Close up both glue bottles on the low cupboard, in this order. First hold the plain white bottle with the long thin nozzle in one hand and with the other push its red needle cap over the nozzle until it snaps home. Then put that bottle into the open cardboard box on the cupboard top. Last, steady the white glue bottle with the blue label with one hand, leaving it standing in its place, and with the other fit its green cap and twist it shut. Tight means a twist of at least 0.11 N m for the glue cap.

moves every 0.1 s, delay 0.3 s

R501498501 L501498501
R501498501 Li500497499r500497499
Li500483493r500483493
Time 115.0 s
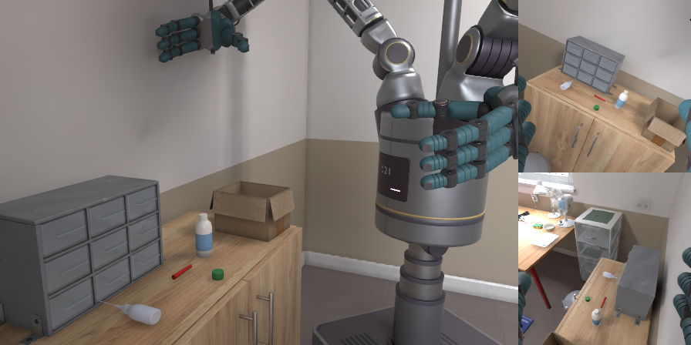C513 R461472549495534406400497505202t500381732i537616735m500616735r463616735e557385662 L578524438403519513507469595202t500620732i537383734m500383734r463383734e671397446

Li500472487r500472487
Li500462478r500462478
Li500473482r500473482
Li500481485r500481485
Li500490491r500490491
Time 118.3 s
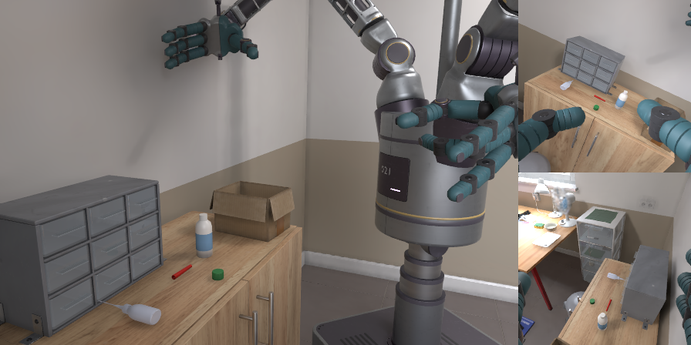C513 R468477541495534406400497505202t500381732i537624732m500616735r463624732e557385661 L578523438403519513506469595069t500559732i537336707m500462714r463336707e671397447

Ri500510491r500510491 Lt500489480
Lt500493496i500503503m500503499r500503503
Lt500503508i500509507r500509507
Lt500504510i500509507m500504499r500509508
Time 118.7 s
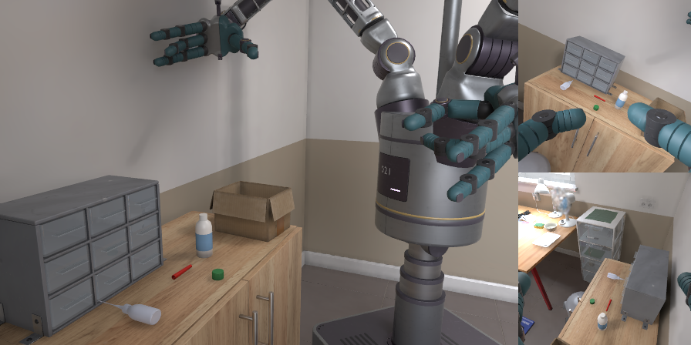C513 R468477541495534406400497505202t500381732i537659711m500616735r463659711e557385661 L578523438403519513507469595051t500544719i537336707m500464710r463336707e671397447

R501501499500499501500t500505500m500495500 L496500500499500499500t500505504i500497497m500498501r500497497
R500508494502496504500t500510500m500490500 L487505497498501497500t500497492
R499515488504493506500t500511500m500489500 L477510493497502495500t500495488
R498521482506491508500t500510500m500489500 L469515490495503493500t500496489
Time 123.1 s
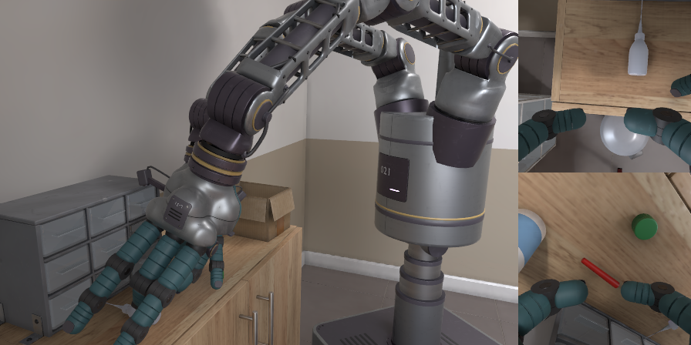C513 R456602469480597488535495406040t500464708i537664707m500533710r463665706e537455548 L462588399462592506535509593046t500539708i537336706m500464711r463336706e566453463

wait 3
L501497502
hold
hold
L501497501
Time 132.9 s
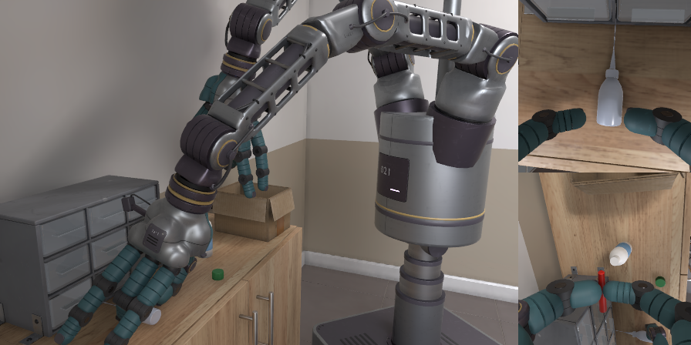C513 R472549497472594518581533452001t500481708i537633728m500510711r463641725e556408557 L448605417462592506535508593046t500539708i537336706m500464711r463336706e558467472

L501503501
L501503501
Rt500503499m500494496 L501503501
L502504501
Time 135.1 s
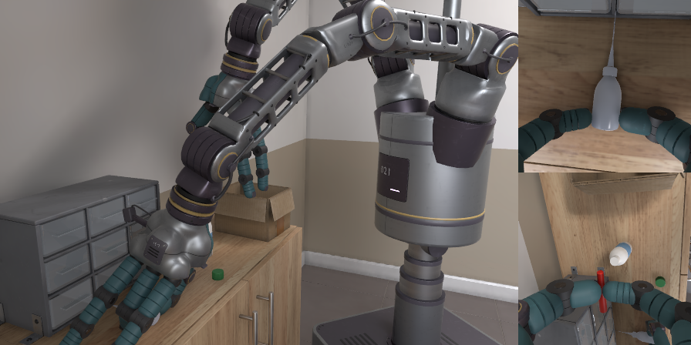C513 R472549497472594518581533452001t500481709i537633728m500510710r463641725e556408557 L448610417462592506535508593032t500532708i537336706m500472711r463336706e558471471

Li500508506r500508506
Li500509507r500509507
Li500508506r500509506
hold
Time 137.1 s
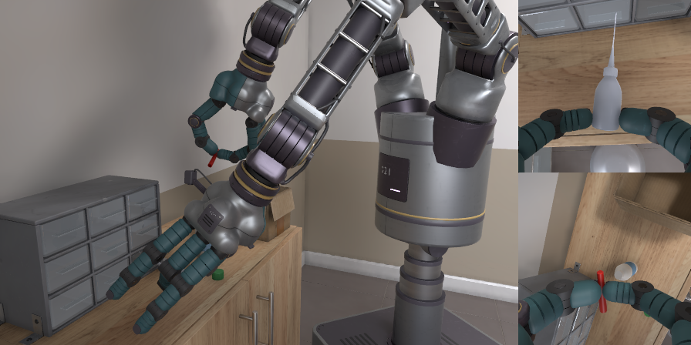C513 R474544501459586530590544496001t500481709i537633728m500510710r463641725e562406553 L466593424443580518547514587031t500532708i537365727m500473711r463365727e582443450

R504493507510486502500 L516494528507510516500e536535470
R504492507510487501500 L515494530507511516500e533539474
R504493507510487501500m500495498 L514492531507511516500
R504493507510487502500 L514492532507510516500
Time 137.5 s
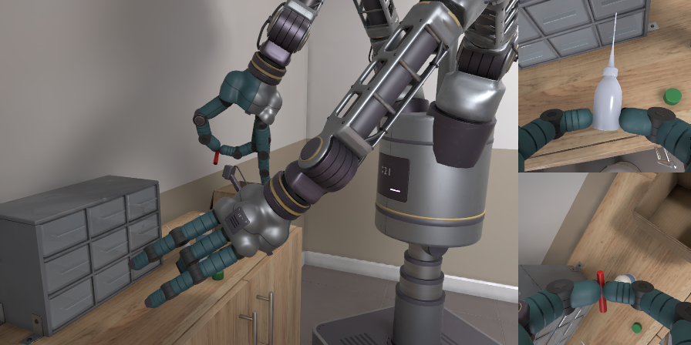C513 R476542504450580533587545521001t500481709i537633728m500510710r463641725e567404551 L472591436431565532556520580031t500532708i537366728m500473711r463366728e601449434

R504493507510487502500 L514490534506510516500
R505495505509488501500 L514490536506510515500
R505499502508490501500 L513489536506510515500
R504504498506493501500 L512489534506509514500
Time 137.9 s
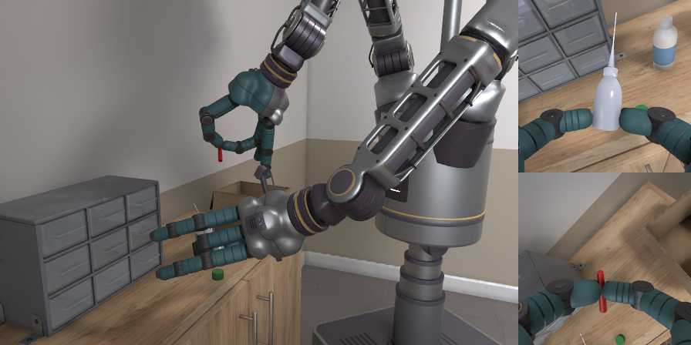C513 R477539506442574533579542545001t500481709i537633728m500510711r463641725e572402550 L478587449425547547562528573031t500532708i537366728m500473711r463366728e616461424

R504508493 L511490531505508512500
R503508492 L508491527504507509500
R502504496 L503492523503504506500
L500494517
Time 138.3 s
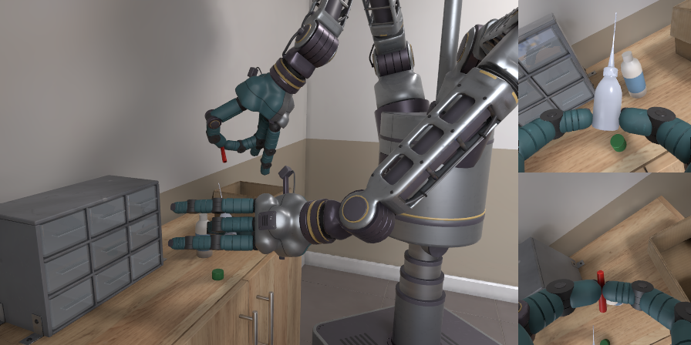C513 R478540506436570532571537560000t500481709i537633728m500510711r463641725e575401548 L483582464424528559565536567031t500532708i537366728m500473711r463366728e623474420

L499496509501501501500
hold
Lt500498500i500498499r500498499
R500499501 Lt500499500i500495497m500503499r500494497
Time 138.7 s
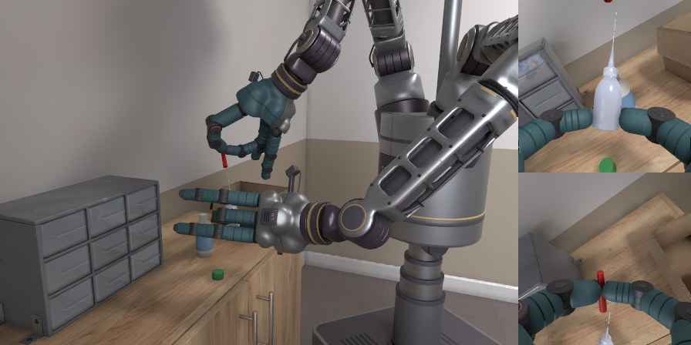C513 R479542504436570533571537559000t500481709i537633728m500510711r463641725e576404546 L484580472425520563565539565031t500532708i537366728m500473711r463366728e625479420

L501498501i500493495r500492496
Li500493495r500493496
Li500494496r500495497
hold
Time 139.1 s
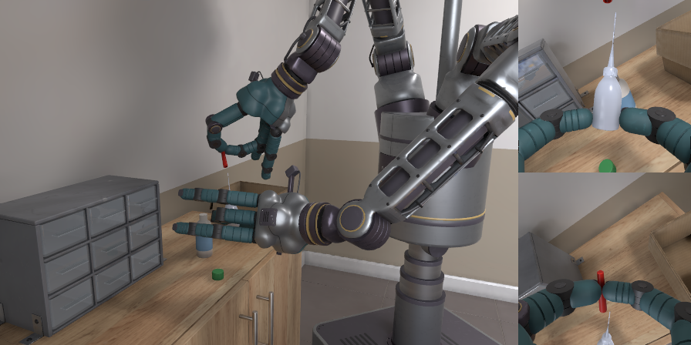C513 R478542504436570533571537559000t500481709i537633728m500510711r463641725e576404546 L484580472426520564566539564031t500533708i537363726m500473711r463362726e625480420

hold
R500499502 Lt500498499i500497499m500504498r500497498
Lt500495498i500500501m500508496r500500499
Lt500492497i500506504m500512494r500504502
Li500508505m500513494r500509505
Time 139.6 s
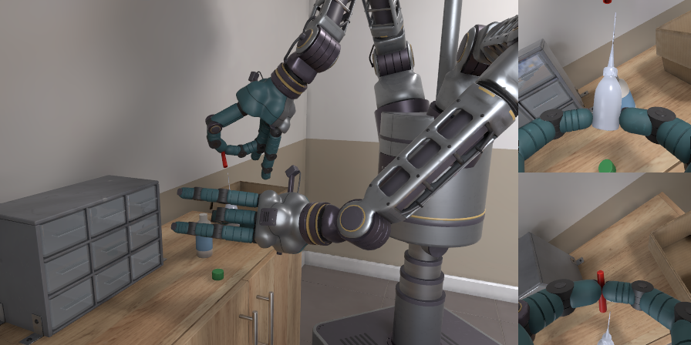C513 R478542504436570533571537559000t500481709i537633728m500510711r463641725e575404546 L484580472426520564566539564031t500533708i537356722m500473711r463356722e625480420

Lt500492497i500508505r500511506
Li500509505r500511506
Li500508504r500511506
Lr500508504
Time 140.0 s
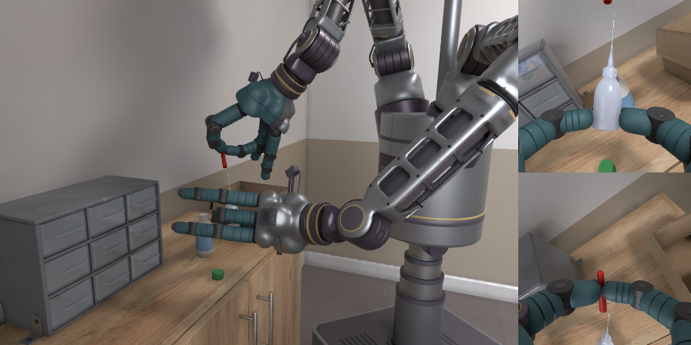C513 R478542504436570533571537559000t500481709i537633728m500510711r463641725e575404546 L484580472426520564566539564029t500532708i537359724m500474710r463359724e625480420

Li500506502r500506503
R501498501 Li500506502
hold
Lt500492496i500503502
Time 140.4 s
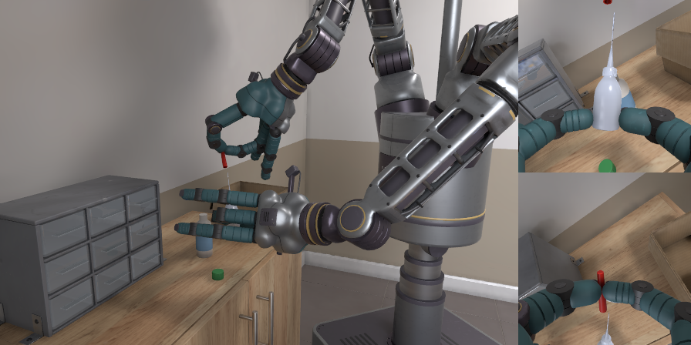C513 R478542504436570533571537559000t500481709i537633728m500510711r463641725e575404546 L484580472426520564566539564029t500532708i537369729m500474710r463372731e625480420

hold
hold
L500498501
hold
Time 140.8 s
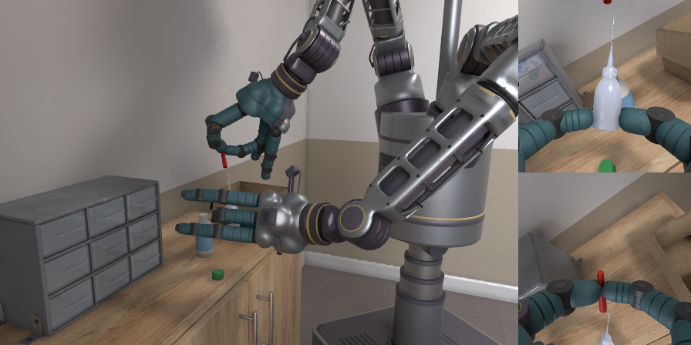C513 R478542504436570533571537559000t500481709i537633728m500510711r463641725e575404546 L484580472426520564566539564029t500532708i537375732m500474710r463375732e625480420

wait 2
Lr500501499
Lr500515506
Lr500518507
Lr500518506
Lr500518505
Lr500518505
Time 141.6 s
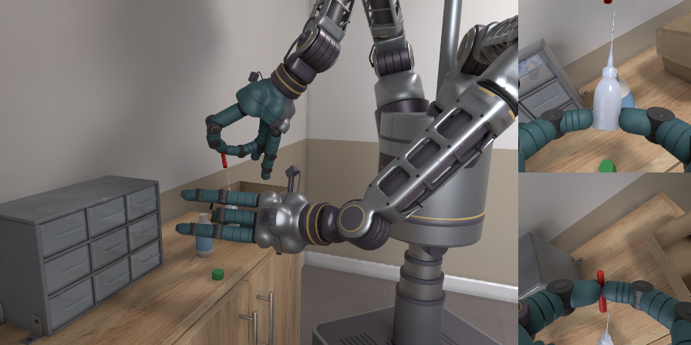C513 R478542504436570533571537559000t500481709i537633728m500510711r463641725e575404546 L484580472426520564566539564029t500531708i537376733m500474710r463379733e624480420

Lr500518504
Lr500518503
Lr500518503
hold
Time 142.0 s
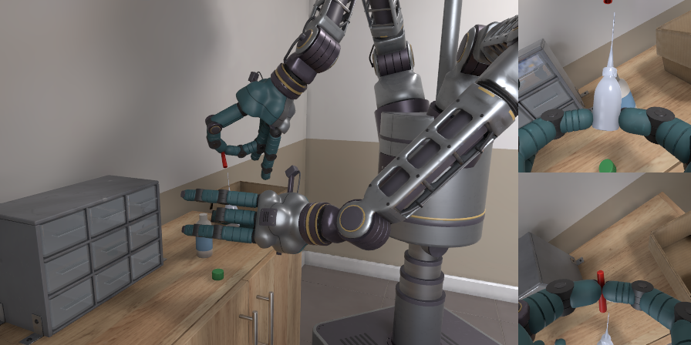C513 R478542504436570533571537559000t500481709i537633728m500510711r463641725e575404546 L484580472426520564566539564029t500531708i537376733m500474710r463402741e624480420

hold
hold
Lr500493497
Lr500515500
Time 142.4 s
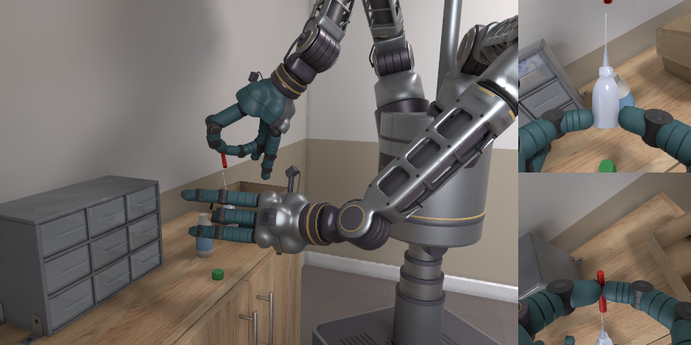C513 R478542504436570533571537559000t500481709i537633728m500510711r463641725e575404546 L484580472426520564566539564027t500531711i537376733m500476709r463423745e624480420

Lt500494497r500518500
Lr500518500
Lr500518499
Lr500518498
